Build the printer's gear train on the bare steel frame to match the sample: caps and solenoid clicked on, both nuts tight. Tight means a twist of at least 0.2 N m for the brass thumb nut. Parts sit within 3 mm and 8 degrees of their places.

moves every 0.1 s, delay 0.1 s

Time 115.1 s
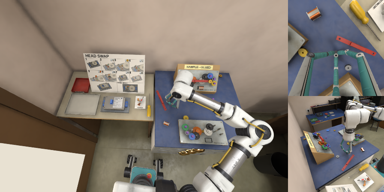C563 R554702339500600500479500598009t500489699i510506699m491506699e620637275

R502486496t500509497m513491495
R508474492500498500500
R521469481500497500500
R535472470500495500500
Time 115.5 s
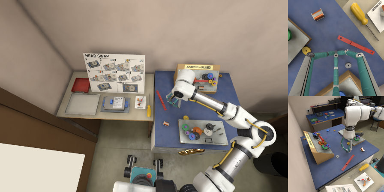C563 R558695336500600500477500597009t500489699i510506699m491506699e623634272

R546478462500495500500
R550483458500495500500
R551487457500495500500e533506446
R551488457499494500500
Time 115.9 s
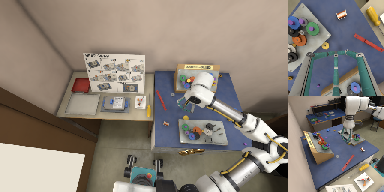C563 R574689323500600501471499596009t500489699i510506699m491506699e634636255

R551488458499494499500
R550488458499495499500
R550488458499495499500
R550487457499495500500
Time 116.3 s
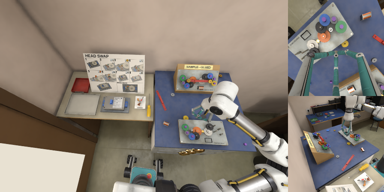C563 R593685308500600501465499594009t500489699i510506699m491506699e643640236

R550488457499495500500
R549491459499495499500
R541498466499495499500
R530504475499496499500
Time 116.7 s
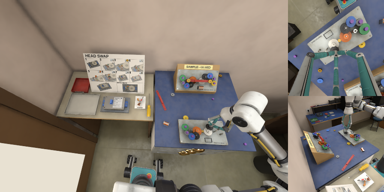C563 R610682294500600501459499591009t500489699i510506699m491506699e646646218

R516505485
hold
hold
Ri487494495m513491494
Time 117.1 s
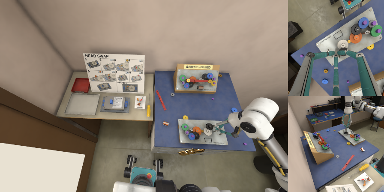C563 R614684291500600500457500590009t500489699i510506699m491506699e647648213

hold
hold
R499500500
R499502500
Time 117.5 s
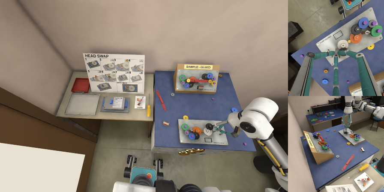C563 R614684291500600500457500590009t500489699i510506699m491505699e647648214

R499503500
R499503499
R499503499
R499503499
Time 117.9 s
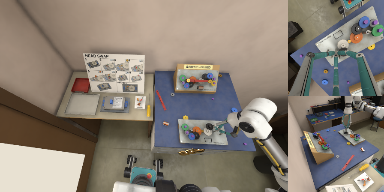C563 R614686291500600500457500590009t500489699i510506699m491505699e647649213

hold
hold
hold
R498502499t500511496i485491494m516489493
R498505499t500517493i477487489m523485488
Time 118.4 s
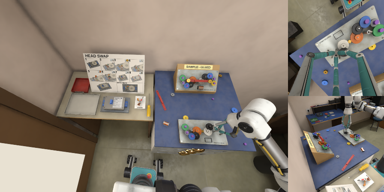C563 R614686291500600500457500590009t500489699i510506699m491505699e647649213

R499509499t500518493i476486489m524484488
R499511499t500518493
R499514499m524484487
R498516499
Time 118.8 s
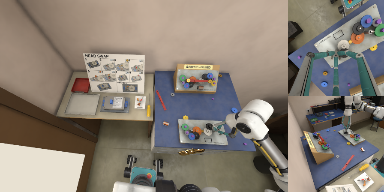C563 R614690291500600500457500590008t500489698i508507699m491505699e647650212

R498515499
R499512499501500500500i479485489
R499508499
R499504499
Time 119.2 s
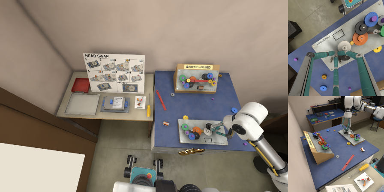C563 R614696291500600500457500590008t500489698i508507699m491505699e647651210

hold
hold
R499499499
hold
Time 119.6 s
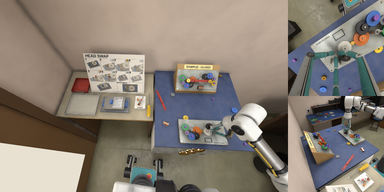C563 R614697291500600500457500590008t500489699i509506699m492505699e647651209

hold
Rt500509497i489492495m512492495
Rt500501500i500500501m500500501
Rt500499500i501501500m499500500
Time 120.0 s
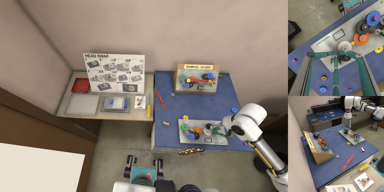C563 R615697291500600500457500590010t500488699i510507699m491506699e647651209

Rt500499500i501501500m499501500
Rt500498499i501501499m499501499
Rt500498500i502501500m498501500
Rt500498500i502501500m498501500
Rm497501500
R498494499t500499500i502500500m497501500
R498487499t500499500
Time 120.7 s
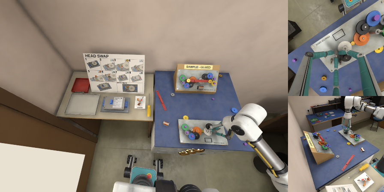C563 R614697291500600500457500590017t500485699i513509699m487508699e647651209

R498478499t500498501
R499471499i501500501
R499473499
R499482499m499501500
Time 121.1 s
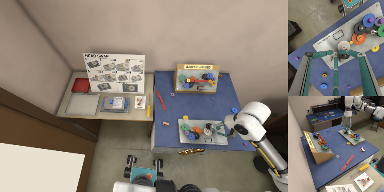C563 R614689291500600501457499590021t500482700i514508699m486508699e647650212

hold
hold
hold
hold
R499500500e500496497
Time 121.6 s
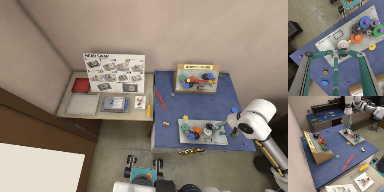C563 R614687291500600500457500590022t500482700i515508700m485509699e647649212

Re500494496
Re499489494
Re499487492
Re499484491
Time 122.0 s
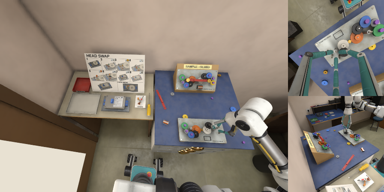C563 R615691295500600500457500590022t500482700i515508700m485509699e647650216

Re499482491
Re499480491
Re499480491
Re499480492
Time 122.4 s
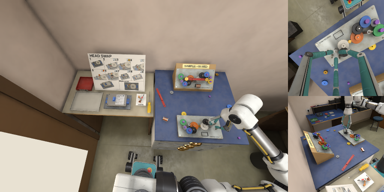C563 R616699304500600500457500590022t500482700i515508700m485509699e648651222

Re499483493
R498498499e499485494
Re500489495
R499497499
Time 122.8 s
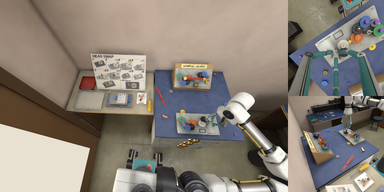C563 R617706310500600500457500590022t500482700i515508700m485509699e648652226

R499498499
hold
hold
hold
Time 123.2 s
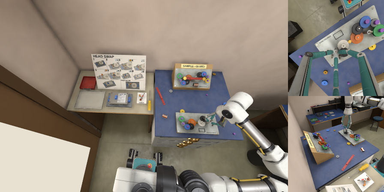C563 R617707311500600500457500590022t500482700i515508700m485509699e649652226

R493491505500498500500t500496500i504502500m497502501
R486486513500496500500t500492500i507504500m493504501
R474488527500494500500
R464496537500493499500m496502500
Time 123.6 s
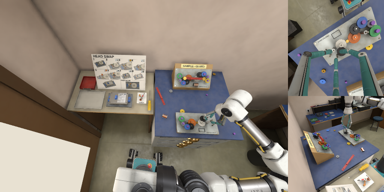C563 R613704315500600500454500589035t500475700i521512700m479512700e648650232

R457503544500492500500e490486555
R454506546500492500500e487487555
R454507546500492500500e484488556
R455507545501492500500e480492554
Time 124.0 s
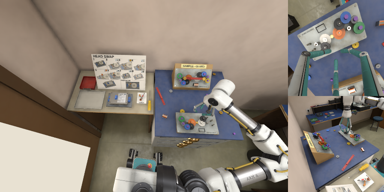C563 R598706331500600499445501584037t500474700i522512700m478513700e644645253

R455507546501491500500e478493553
R455507546501491500500e475495552
R455508546501491500500e472496551
R455507546501492500500
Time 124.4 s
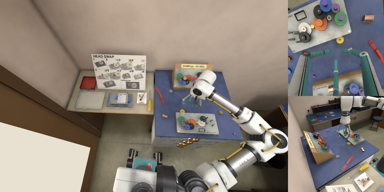C563 R583709347500600499436501577038t500474700i522512700m478513700e635642273

R455507545501492500500
R455507545501492500500
R455507545501492500500
R456507546501491500500e458503542
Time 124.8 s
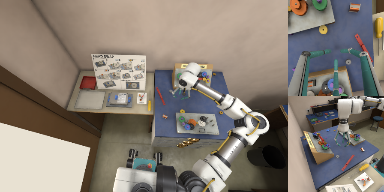C563 R567712364501600499429501571038t500474700i522512700m478513700e621642290

R460509548501491500500e455503540
R468511546501492500500
R489518532501492500500
R509524514501492500500
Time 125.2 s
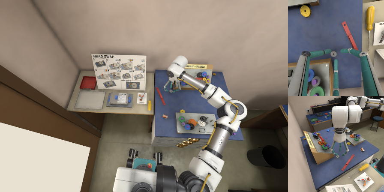C563 R557717379501600499422501563038t500474700i522512700m478513700e607644303

R516526502
R510524498502497501500
R502515499
hold
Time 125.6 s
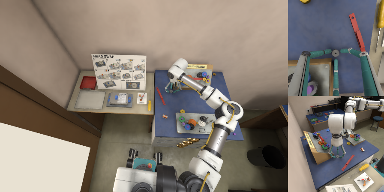C563 R561725380500600500419500559038t500474700i522512700m478513700e609649302

R498500499
hold
hold
R500499498t500506500i495498500m505497500
R501498498
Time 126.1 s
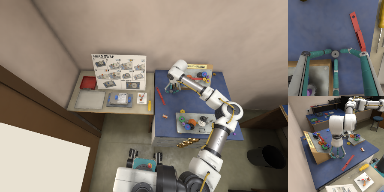C563 R561726380500600500419499559036t500476700i521512700m479512700e610649302

Rt500506500i495497500
Rt500506500i495497500m505497500
Rt500506500i495497500m505498500
Rt500501500i499499500m501500500
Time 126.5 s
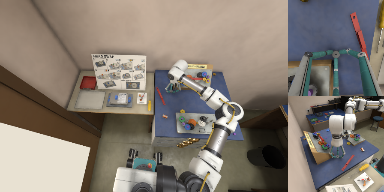C563 R561725380500600500419499559023t500483700i516509700m484509700e610649301

R499498499t500504498i494496497m506497497
Rt500508496i488493495m511493495
Rt500512496i485491494m515491494
R498496499m514491495
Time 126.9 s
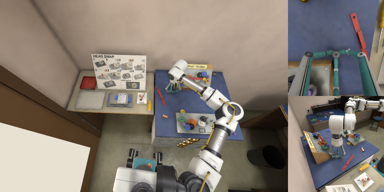C563 R561725380500600500419500559021t500483699i515509699m485509699e610649301

R496485500500498499500
R494472498500496499500e496485501
R492469489500493500500i485492495
R495474477500491500500
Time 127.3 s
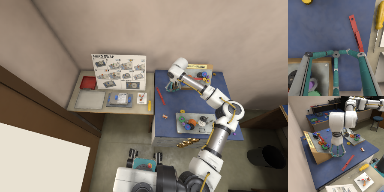C563 R560718379500600501417500555021t500484699i515509699m485509699e610645301

R513483465499490500500
R532488458499490500500
R545491454499490500500
R550492452500490500500e545501452
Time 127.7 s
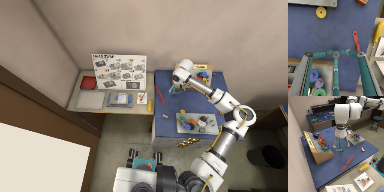C563 R569713366500600500410500545021t500484699i515509699m485509699e622644291

R550493453500490500500e542500449
R549493453499490500500
R549493453499490500500
R549492453499490500500
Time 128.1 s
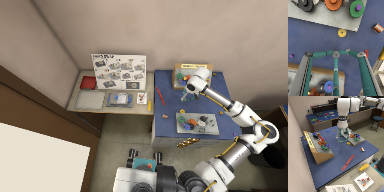C563 R586711350500600501406500533021t500484699i515509699m485509699e636644272

R549492453499490500500
R549492453499490500500
R549492453499490499500
R550492453499490499500
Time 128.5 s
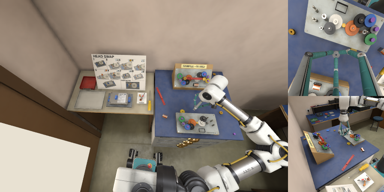C563 R604709334500600501402499521021t500484699i515509699m485509699e645648251

R550493453499490499500
R548495455500490500500
R539501462499491500500
R528506471499492500500
